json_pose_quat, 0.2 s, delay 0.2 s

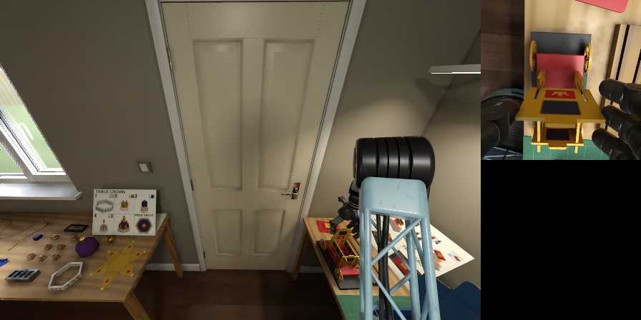R 726 -159 210, 0 -1 -100, 27 -96 1, 85, tips 0 -56 176, 30 48 178, 0 53 178, -30 47 178. Base. Camera 29 226 941, 85 23 -47, 25 -97 0
{"arm": {"position": [0.726, -0.159, 0.210], "rotation": [0.006, 0.990, 0.138, 0.000], "gripper": 0.085, "thumb": [0.000, -0.056, 0.176], "index": [0.030, 0.048, 0.178], "middle": [0.000, 0.053, 0.178], "ring": [-0.030, 0.047, 0.178]}, "base": [0.000, 0.000, 0.000]}

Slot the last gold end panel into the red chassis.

{"arm": {"position": [0.725, -0.160, 0.178], "gripper": 0.070, "thumb": [0.000, -0.053, 0.175], "index": [0.030, 0.047, 0.178], "middle": [0.000, 0.050, 0.178], "ring": [-0.030, 0.048, 0.178]}}
